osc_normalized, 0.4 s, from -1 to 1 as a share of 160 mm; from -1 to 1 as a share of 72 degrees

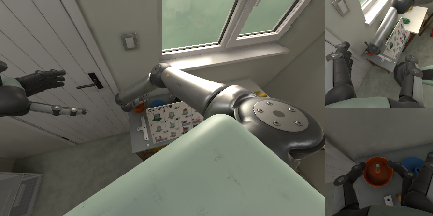R 694 -155 145, 65 -40 -64, -47 -88 8, 50, tips 0 -41 145, 23 103 129, 0 26 147, -23 101 131. L 457 88 585, 23 -78 -58, -97 -15 -18, 126, tips 0 76 145, 23 -74 147, 0 -74 147, -23 -74 147. Base. Camera 115 -37 843, 46 -30 -84, -54 -84 0

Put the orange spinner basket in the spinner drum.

[0.014, 0.002, -0.106, 0.000, 0.000, 0.000, 0.52, 0.000, 0.053, -0.003, 0.000, 0.000, 0.000, 0.000, -0.032, -0.006, 0.000, 0.000, 0.000, 0.000, 0.000, 0.000, 0.000, 0.000, 0.000, -1.00, 0.000, 0.000, 0.000, 0.000, 0.000, 0.000, 0.000, 0.000, 0.000, 0.000, 0.000, 0.000, 0.000, 0.000, 0.000]
